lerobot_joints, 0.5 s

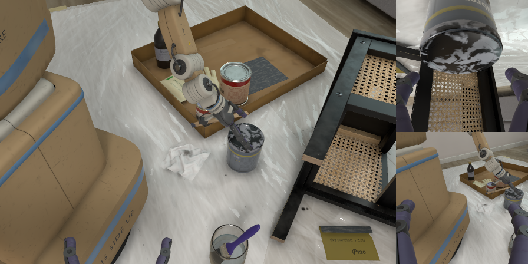R joints 93 29 -98 60 -58 72 108, 406 -103 438, -48 85 -20, 88 45 -18, 126, tips 0 -74 146, 0 74 147. L joints 48 50 -84 77 12 -43 10, 470 457 160, 58 29 -76, -43 90 1, 120, tips 0 69 146, 0 -68 146. Torso joints 27. Camera 597 -248 942, -25 61 -75, 92 39 0
{"right_j1.pos": 93.2, "right_j2.pos": 28.5, "right_j3.pos": -98.3, "right_j4.pos": 60.3, "right_j5.pos": -58.1, "right_j6.pos": 71.8, "right_j7.pos": 108.4, "right_grip.pos": 100, "right_thumb_x.pos": 0.0, "right_thumb_y.pos": -74.4, "right_thumb_z.pos": 146.1, "right_index_x.pos": 0.0, "right_index_y.pos": 73.6, "right_index_z.pos": 146.7, "left_j1.pos": 48.4, "left_j2.pos": 50.0, "left_j3.pos": -84.3, "left_j4.pos": 77.5, "left_j5.pos": 12.2, "left_j6.pos": -43.2, "left_j7.pos": 10.0, "left_grip.pos": 95, "left_thumb_x.pos": 0.0, "left_thumb_y.pos": 68.7, "left_thumb_z.pos": 146.2, "left_index_x.pos": 0.0, "left_index_y.pos": -68.2, "left_index_z.pos": 146.5, "t1.pos": 26.9}

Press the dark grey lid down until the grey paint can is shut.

{"right_j1.pos": 93.2, "right_j2.pos": 28.5, "right_j3.pos": -98.3, "right_j4.pos": 60.4, "right_j5.pos": -58.1, "right_j6.pos": 71.8, "right_j7.pos": 108.4, "right_grip.pos": 100, "right_thumb_x.pos": 0.0, "right_thumb_y.pos": -74.4, "right_thumb_z.pos": 146.1, "right_index_x.pos": 0.0, "right_index_y.pos": 73.6, "right_index_z.pos": 146.8, "left_j1.pos": 48.3, "left_j2.pos": 49.6, "left_j3.pos": -84.2, "left_j4.pos": 77.1, "left_j5.pos": 12.3, "left_j6.pos": -43.2, "left_j7.pos": 10.1, "left_grip.pos": 72, "left_thumb_x.pos": 0.0, "left_thumb_y.pos": 55.0, "left_thumb_z.pos": 146.5, "left_index_x.pos": 0.0, "left_index_y.pos": -50.3, "left_index_z.pos": 146.7, "t1.pos": 26.9}
